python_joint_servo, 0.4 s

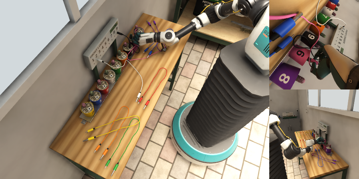R joints -20 42 88 -65 -35 31, 404 -564 101, 30 -94 -16, 95 31 -3, 1, tips 16 35 107, 18 57 109, 7 45 62, -10 44 55, -22 42 50. Torso joints 429. Base. Camera 801 312 1064, -21 -46 -86, -91 42 -1
arm.servo_j([-0.355, 0.737, 1.537, -1.136, -0.605, 0.544])
arm.gripper.move(0.001)
arm.move_thumb(0.016, 0.035, 0.107)
arm.move_index(0.018, 0.057, 0.109)
arm.move_middle(0.007, 0.045, 0.062)
arm.move_ring(-0.010, 0.044, 0.055)
arm.move_little(-0.022, 0.042, 0.050)
torso.move(0.429)
base.move(0.000, 0.000, 0.000)

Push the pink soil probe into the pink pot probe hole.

arm.servo_j([-0.351, 0.731, 1.524, -1.147, -0.596, 0.553])
arm.gripper.move(0.000)
arm.move_thumb(0.020, 0.055, 0.095)
arm.move_index(0.023, 0.037, 0.095)
arm.move_middle(0.007, 0.045, 0.063)
arm.move_little(-0.022, 0.041, 0.051)
